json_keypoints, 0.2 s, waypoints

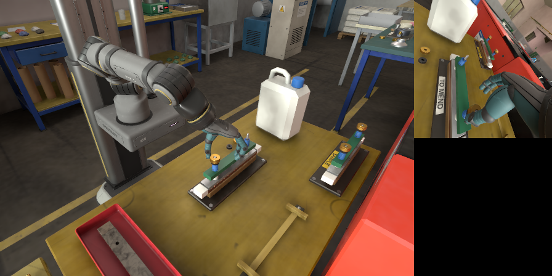R 596 -57 120, 0 0 -100, 70 71 0, 56, tips 14 2 105, 20 71 105, 6 71 105. Base. Camera 876 -404 497, -56 58 -59, 72 70 0
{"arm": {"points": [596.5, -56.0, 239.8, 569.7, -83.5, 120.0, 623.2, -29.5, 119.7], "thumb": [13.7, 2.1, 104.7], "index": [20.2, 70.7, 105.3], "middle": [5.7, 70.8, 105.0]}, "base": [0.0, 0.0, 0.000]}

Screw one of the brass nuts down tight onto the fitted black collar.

{"arm": {"points": [599.8, -48.1, 239.7, 577.8, -70.6, 119.7, 622.0, -26.2, 119.6], "thumb": [15.7, 13.7, 104.6], "index": [20.1, 70.5, 105.3], "middle": [5.7, 70.3, 105.0]}, "base": [-0.1, 0.1, 0.000]}
